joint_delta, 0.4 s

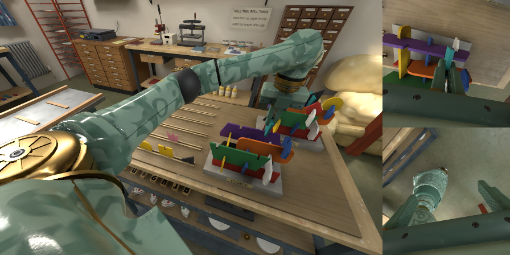R joints 151 63 -124 124 154 -112 91, 354 -289 293, 0 0 -100, 0 -100 0, 110. L joints 93 23 -70 72 131 -135 -57, 567 152 219, 1 0 -100, 43 -90 1, 6. Torso joints 356. Base. Head 46 41. Camera 118 61 521, 52 54 -66, 72 -69 0

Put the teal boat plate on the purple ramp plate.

L487502503506484509494494 B500500500
